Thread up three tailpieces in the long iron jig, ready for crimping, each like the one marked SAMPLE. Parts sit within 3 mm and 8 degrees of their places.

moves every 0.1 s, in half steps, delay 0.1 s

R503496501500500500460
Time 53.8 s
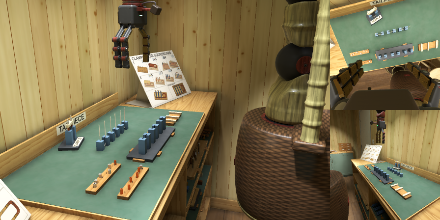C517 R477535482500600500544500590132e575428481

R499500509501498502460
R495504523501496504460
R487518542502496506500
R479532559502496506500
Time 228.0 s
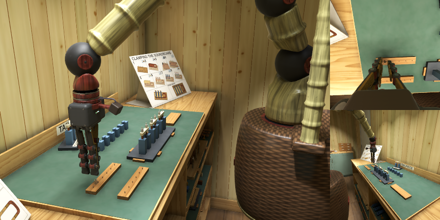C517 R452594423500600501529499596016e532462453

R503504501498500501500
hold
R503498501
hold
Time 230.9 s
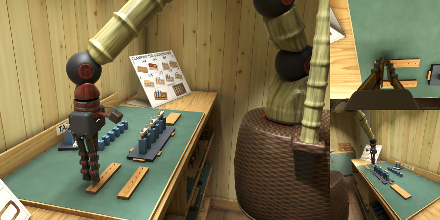C517 R451598423500600500528500596007e531464453

R531418568
R541432587
R547448598
R549458604
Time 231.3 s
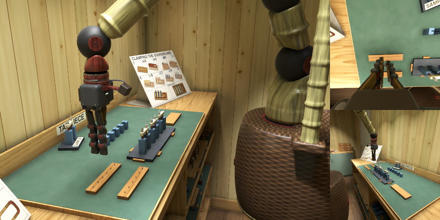C517 R457582436499600499528501596007e541452461

R550466608
R550472608
R551474610
R551478610
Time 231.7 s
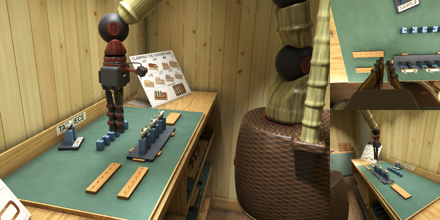C517 R466575456500600499528501596007e551444472

R551480612
R551482612
R551484612
R551486612
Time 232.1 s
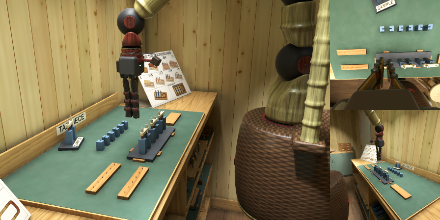C517 R476571478500600499528501596007e561438480

R553488611
R551490612
R552492613
R551496610
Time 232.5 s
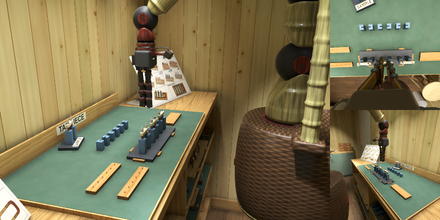C517 R485569498500600499528501596007e568435488

R547502598
R540510584
R527516556
R514520531
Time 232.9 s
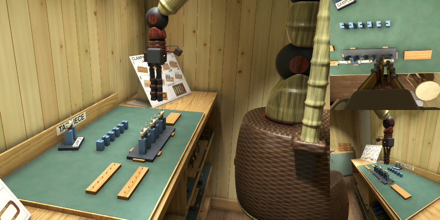C517 R495570520500600499528501596007e572434493

R506514511
hold
hold
hold
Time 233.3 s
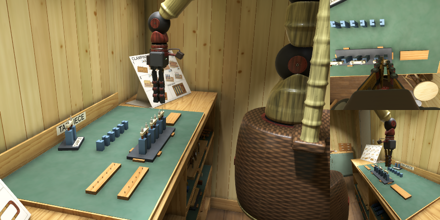C517 R496573524500600500528500596007e571435495

hold
R503498503
hold
hold
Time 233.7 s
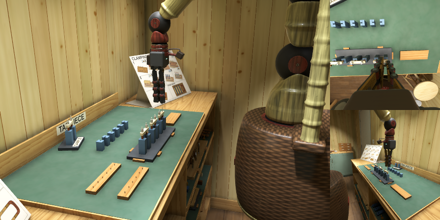C517 R496573524500600500528500596007e571435495

hold
R504498501
R504504501
R506508500
R504510501
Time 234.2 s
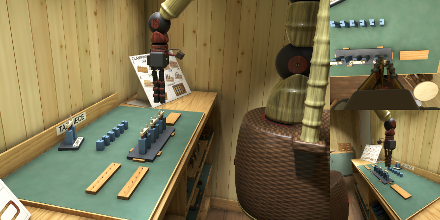C517 R497573524500600500528500596007e571435495

R504508501
R503508501
R503508501
R503510501
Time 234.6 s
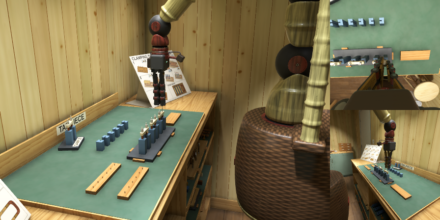C517 R497576524500600500528500596007e570436496

R504510501
R504510501
R503508501
R503510501
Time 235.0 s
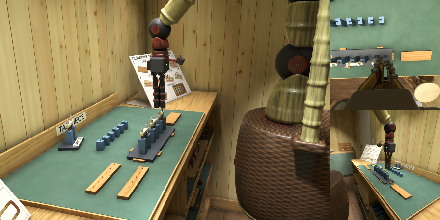C517 R497578524500600500528500596007e569437496

R503510501
hold
R503502501501500502510
R503498501501500502509
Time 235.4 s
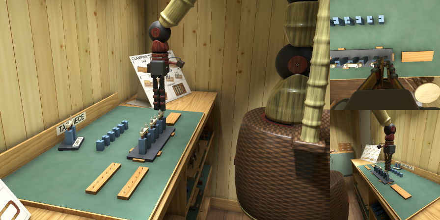C517 R497581524500600500528500596007e567438497

hold
hold
hold
hold
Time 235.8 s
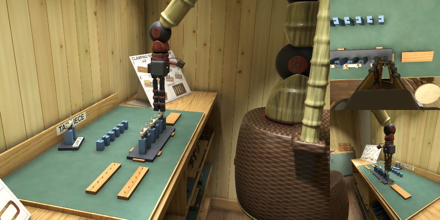C517 R497581524500600500528500596017e567438497

hold
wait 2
R504484499
R504470499500500500540
R506448498500500500540
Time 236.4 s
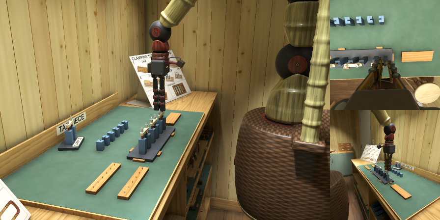C517 R497579524500600500528500596016e568438497

R510434499500500500540
R515418495500500500540
R521414493498500501540
R522422491498500501540
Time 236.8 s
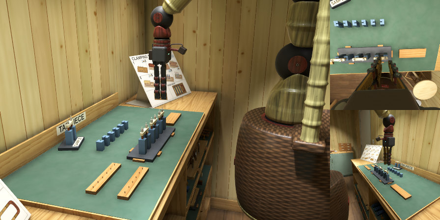C517 R498568524500600501528500596021e576433493

R521436493499500498540
R517454494499500498533
R511470496
R508484498
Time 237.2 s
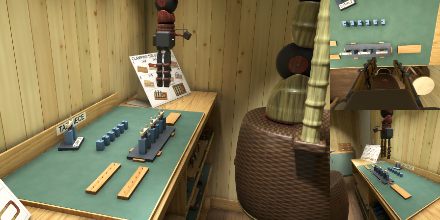C517 R502555522500600500528500596055e585429490

R506494500
hold
hold
hold
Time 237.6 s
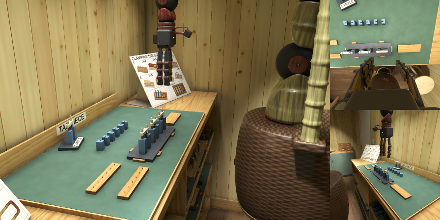C517 R503553522500600500528500596070e586429489

hold
hold
hold
hold
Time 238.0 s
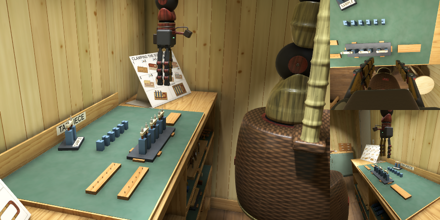C517 R503553521500600500528500596070e586429489

hold
hold
hold
hold
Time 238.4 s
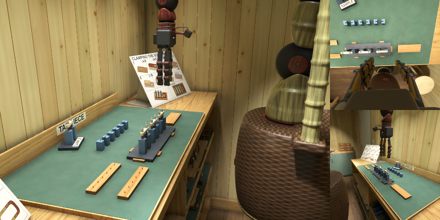C517 R503554522500600500528500596070e586429489

done
